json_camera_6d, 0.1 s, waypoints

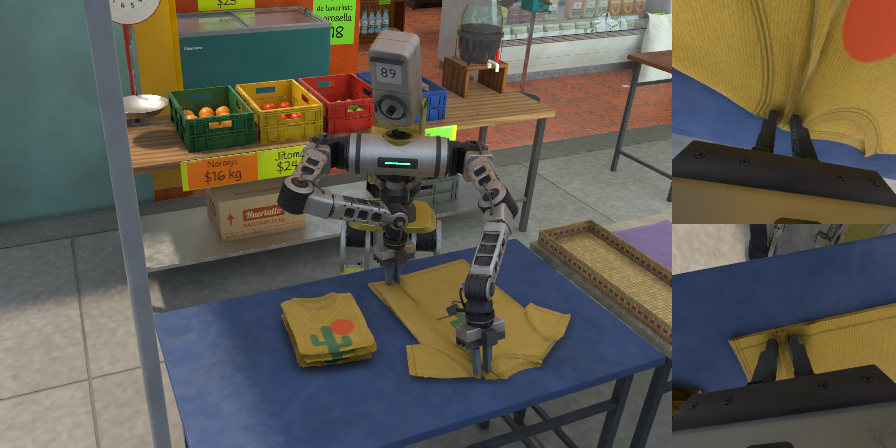R 165 163 1944, -1 88 48, 89 -21 40, 19. L 353 350 1608, 10 96 26, 90 -20 40, 20. Base. Camera 1091, 2 -88 -48
{"right": {"position": [0.165, 0.163, 1.944], "rotation": [-0.448, -0.429, 0.784, 0.894, -0.207, 0.398], "gripper": 0.019}, "left": {"position": [0.353, 0.350, 1.608], "rotation": [-0.433, -0.191, 0.881, 0.896, -0.196, 0.398], "gripper": 0.020}, "base": [0.000, 0.000, 0.000]}

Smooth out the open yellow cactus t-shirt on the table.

{"right": {"position": [0.165, 0.167, 1.946], "rotation": [-0.451, -0.441, 0.776, 0.892, -0.199, 0.405], "gripper": 0.021}, "left": {"position": [0.353, 0.354, 1.611], "rotation": [-0.428, -0.192, 0.883, 0.898, -0.199, 0.392], "gripper": 0.021}, "base": [0.000, 0.000, 0.000]}
